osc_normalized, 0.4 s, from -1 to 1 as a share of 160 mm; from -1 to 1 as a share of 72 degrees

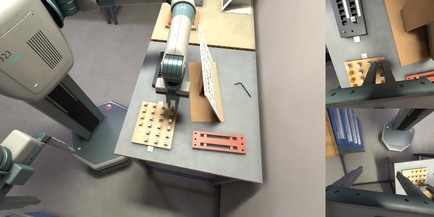R 393 -261 1074, 0 0 -100, 0 100 0, 128. L 549 167 856, 0 0 -100, 97 26 0, 22. Base. Camera 701 -162 1540, -24 38 -89, 89 44 -5

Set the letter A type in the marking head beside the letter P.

[0.000, 0.000, 0.000, 0.000, 0.000, 0.000, -1.00, -0.003, 0.004, -0.006, 0.000, 0.000, 0.000, 0.66, 0.000, 0.000, 0.000]
